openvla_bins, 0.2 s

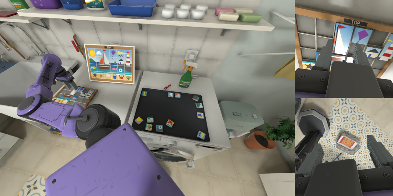R 519 384 -113, 0 61 79, 64 61 -47, 94. L -547 -78 754, 0 61 79, 98 17 -13, 44. Base. Head 50 52. Camera 608, 0 -61 -79

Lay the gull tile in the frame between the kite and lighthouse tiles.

128 128 128 128 128 128 255 157 121 119 125 129 130 127 128 128 128 128 128
